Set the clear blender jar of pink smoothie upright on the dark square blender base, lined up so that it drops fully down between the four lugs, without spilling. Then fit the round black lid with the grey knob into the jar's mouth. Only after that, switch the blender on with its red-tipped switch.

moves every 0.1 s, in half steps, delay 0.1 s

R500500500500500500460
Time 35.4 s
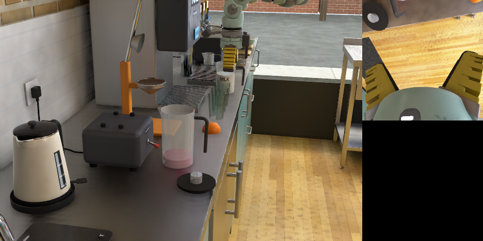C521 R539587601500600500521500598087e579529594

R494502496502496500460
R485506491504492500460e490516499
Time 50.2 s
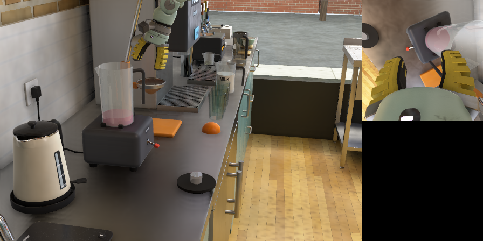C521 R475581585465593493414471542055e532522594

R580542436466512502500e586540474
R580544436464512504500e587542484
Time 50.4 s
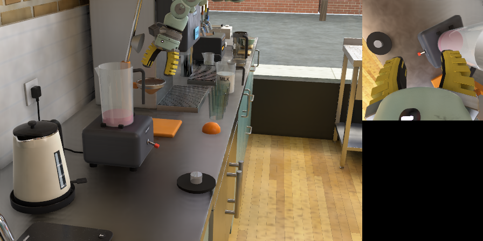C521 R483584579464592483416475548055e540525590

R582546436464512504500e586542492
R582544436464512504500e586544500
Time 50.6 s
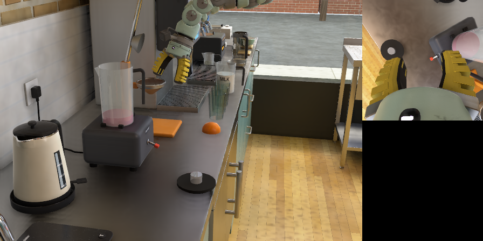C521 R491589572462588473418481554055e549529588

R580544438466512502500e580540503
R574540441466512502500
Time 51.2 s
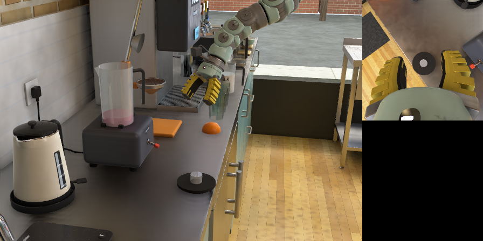C521 R511600557456576452425498566055e569539589

hold
hold
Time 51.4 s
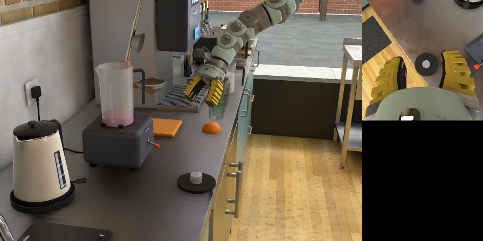C521 R512600556455575451425499566055e571540589

hold
R500502500
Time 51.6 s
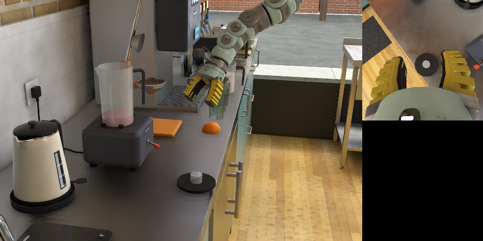C521 R512600556455575451425499566055e571540589

R500508500e500508500
R500518500e500518500
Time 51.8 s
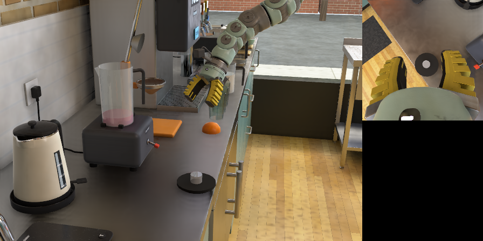C521 R512601556455575451425499566055e571540589

R500530500e502530500
R500542500e500540500
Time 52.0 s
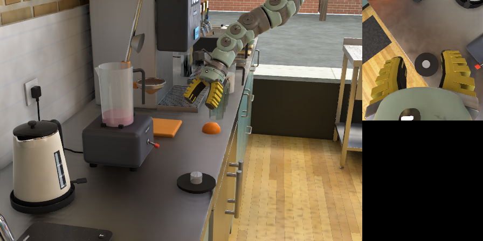C521 R512603556455575451425499566055e571542589

R500552500e498550502
R500558500e498554504
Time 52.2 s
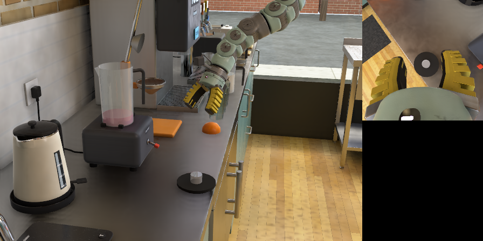C521 R512607556455575451425499566055e571546589

R500556500e498554504
R500548502e500548502
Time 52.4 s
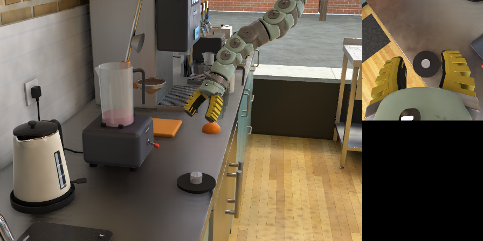C521 R512614556455575451425499566055e571551590

R500542502e502542500
R500542500e502542498
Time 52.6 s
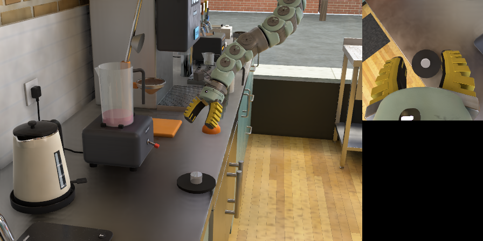C521 R512618556455575451425499566055e570556590

R500546500e500546498
R500546500e500546500
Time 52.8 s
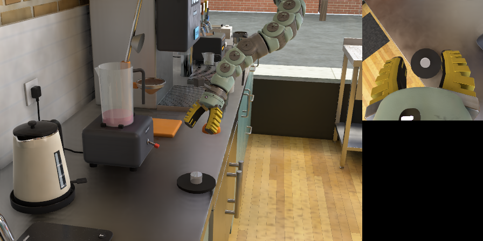C521 R512622556455575451425499566055e571561590

R500546500e500546500
R500546500e500546500
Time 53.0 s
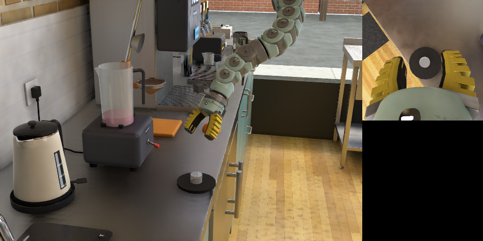C521 R512627556455575451425499566055e571565590

R500546500e500546500
R500542500e500544500
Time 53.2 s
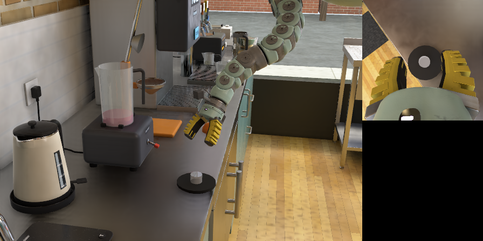C521 R512632556455575451425499566055e571570590

R500544500e500544500
R500546500e500546500
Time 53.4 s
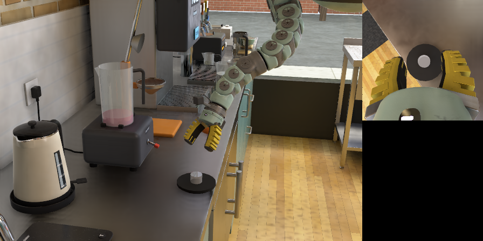C521 R512636556455575451425499566055e571574590

R500546500e500546500
R500542500e502544500
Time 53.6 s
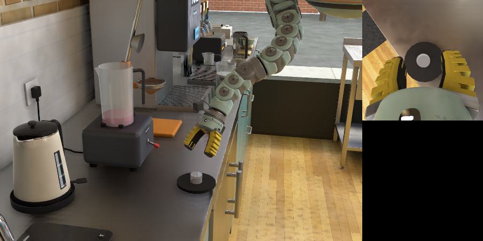C521 R512641556455575451425499566055e571579590

R500538500e502540496
R500530500e504532494
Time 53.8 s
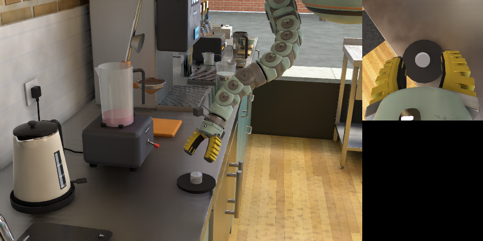C521 R512645556455575451425499566055e571584590

R500516500
hold
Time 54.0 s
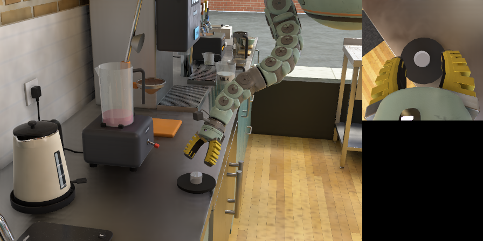C521 R512648556455575451425499566055e571587589

hold
hold
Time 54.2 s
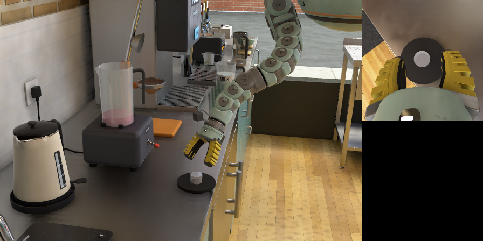C521 R512648556455575451425499566055e571588589

hold
hold
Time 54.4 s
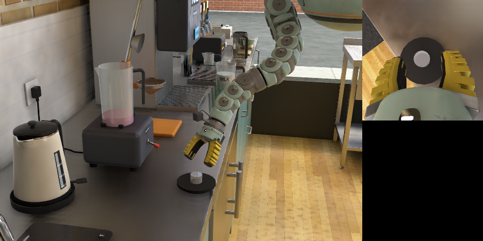C521 R512648556455575451425499566055e571588589

R497516490
R493530482500498500500
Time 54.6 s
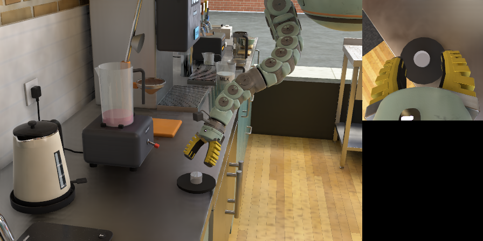C521 R512648556455575451425499566055e571588589

R491542479
R487544483
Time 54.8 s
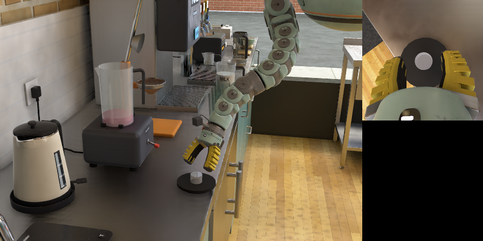C521 R512652554456575451425498566055e569590589

R493542486
R494532494
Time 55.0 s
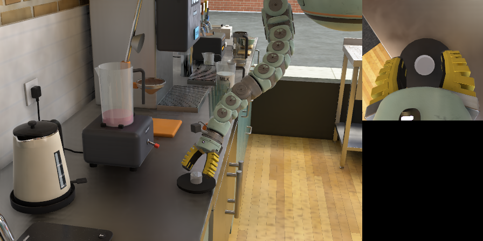C521 R510657552455575451425498566055e566592590

R498518498
R498508500
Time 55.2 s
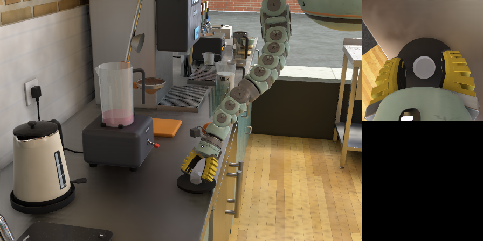C521 R510659551455575451425498566055e563594592

hold
hold
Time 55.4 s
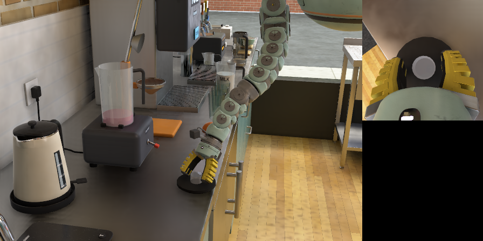C521 R510660551455575451425499566055e562595592

R500500500
R500500500500500500468
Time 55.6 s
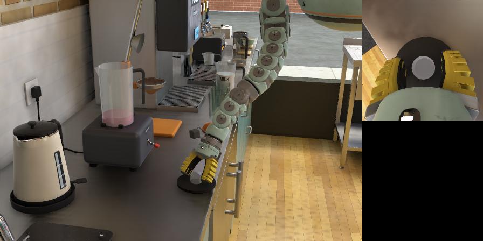C521 R510660551456575451425499566055e562595592

hold
hold
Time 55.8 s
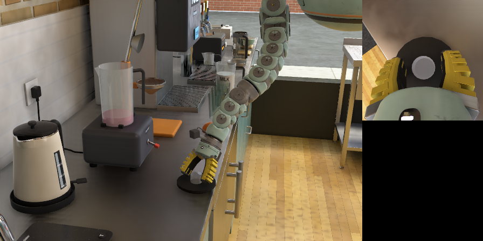C521 R510660551456575451425499566055e562595592

hold
hold
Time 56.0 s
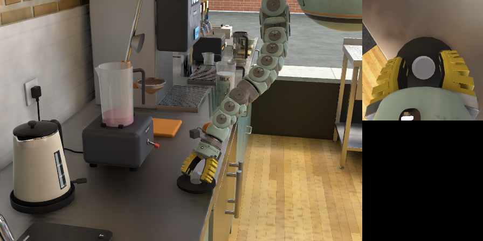C521 R510660551456575451425499566047e562595592

hold
hold
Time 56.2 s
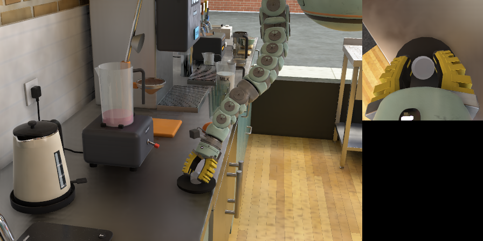C521 R510660551456575451425499566035e562595592

hold
R500492498
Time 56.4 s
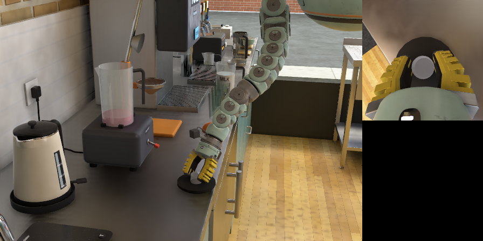C521 R510660552456575451425499566033e562595592

R498472498
R492446503
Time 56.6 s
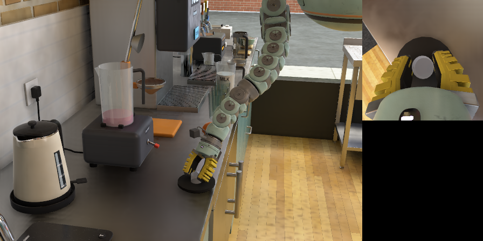C521 R510659551456575450425499566031e562595592

R483422511500506500493
R471410522500510500504
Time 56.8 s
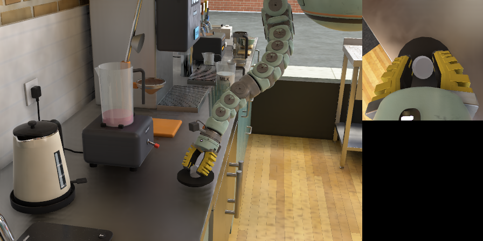C521 R509652552456575450425499566031e565592590

R460404531500516500500e507446485
R456404535500516500500e498458496
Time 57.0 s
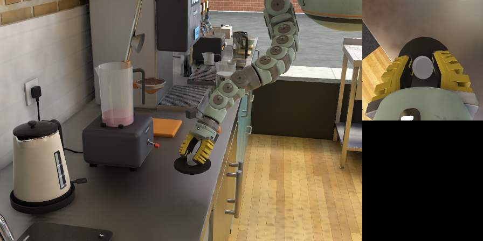C521 R506643554454575452427499569030e566586587

R452402533500518500500e492468501
R450404535500518500500e486476503
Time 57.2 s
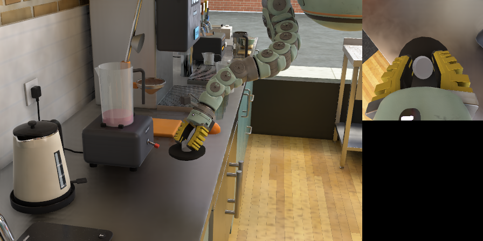C521 R502633558451575455432499573030e567581587

R450400533500518500500e480486507
R450398533500518500500e472484504
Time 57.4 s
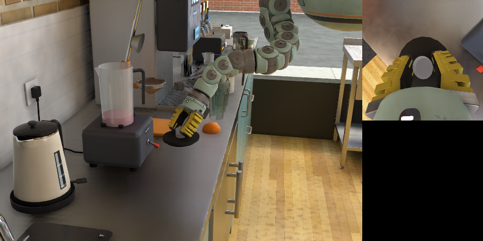C521 R497623562448575458436499577029e565579587

R448396532500520502500
R448398534500518502500
